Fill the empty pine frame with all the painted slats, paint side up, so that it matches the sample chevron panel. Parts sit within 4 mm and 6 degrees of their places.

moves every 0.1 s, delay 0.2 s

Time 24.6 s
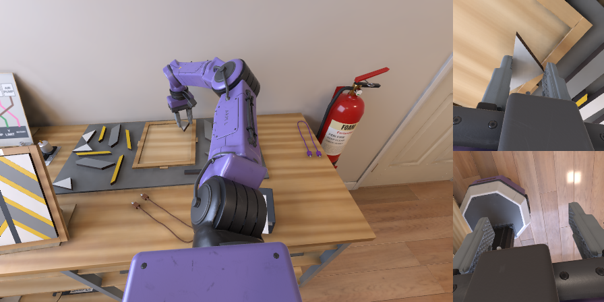C545 R586617158500600500507500400094e527510188 L456637428500600499585501553039e504561363 E586545

L501503511501489499500
hold
hold
hold
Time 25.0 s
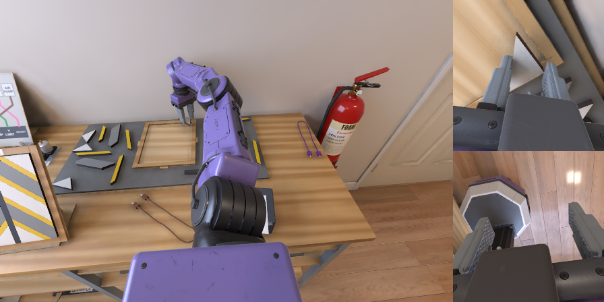C545 R586617158500600500507500400094e527510188 L457639437500600499565501576039e496570364 E586545

L501504501
L501508501500499500500
L501510500
L500509500
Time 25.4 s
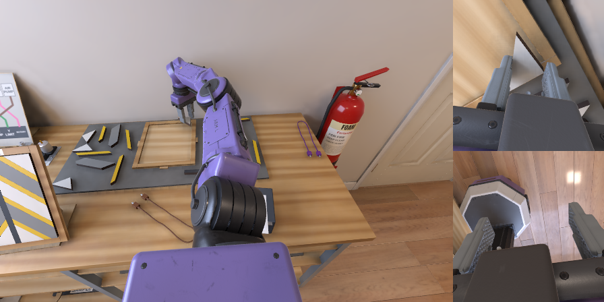C545 R586617158500600500507500400094e527510188 L457639438501600500565500576039e495571365 E586545

L500507500
L500506500
L500507500
L500508500
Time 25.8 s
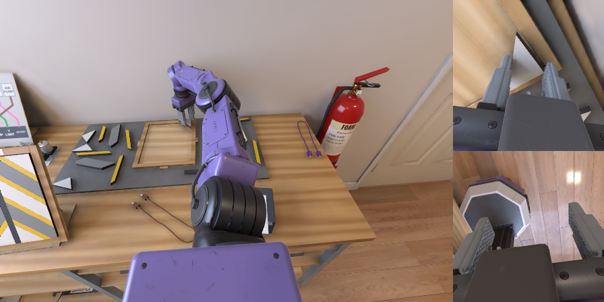C545 R586617158500600500507500400094e527510188 L457642438501600500564500577039e495572365 E586545

L501507501
L502504502
hold
hold
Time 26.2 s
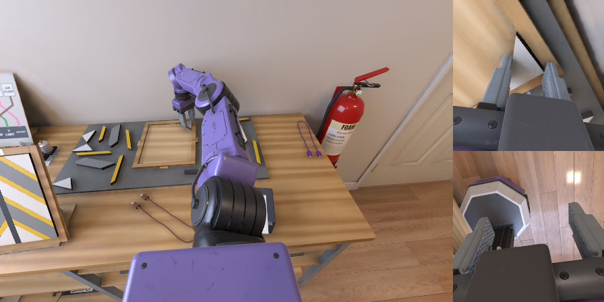C545 R586617158500600500507500400094e527510188 L457645438501600500564500577039e494574365 E586545

hold
L500500501500500500507
hold
hold
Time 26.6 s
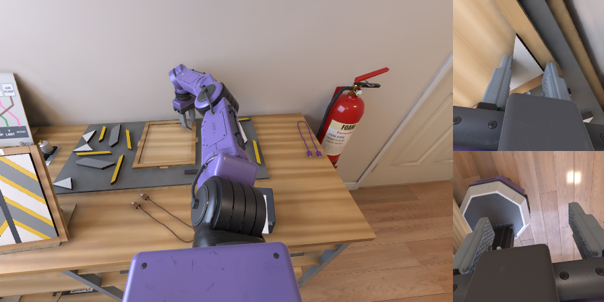C545 R586617158500600500507500400094e527510188 L457645438500600500564500577039e494574365 E586545

hold
hold
L500495500
L501490500
L507485501500497500500
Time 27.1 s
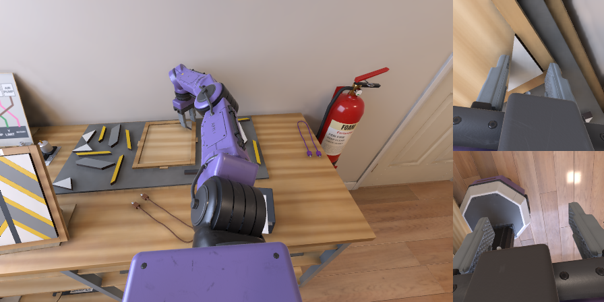C545 R586617158500600500507500400094e527510188 L457645439500600500564500577046e494574365 E586545

L515484501500493500497
L532487503500486500500
L547490506500480500500
L560492508500476500500
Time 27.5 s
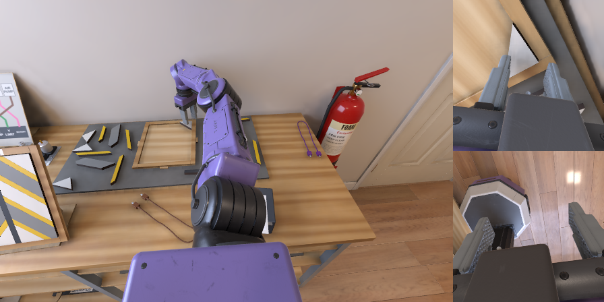C545 R586617158500600500507500400094e527510188 L460640439500600500560500580043e496571365 E586545

L565492509500474500500
L567493509500473500500
L567494509500473500500
L566498508500473500500
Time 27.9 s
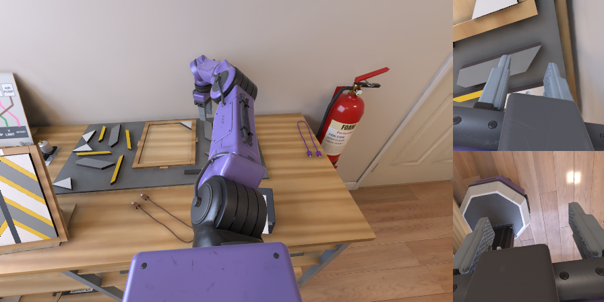C545 R586617158500600500507500400094e527510188 L480638442500600500535500594043e504564364 E586545

L566501509500473500500
L562505508500474499500
L557506508500476499500
L543507506500481499500
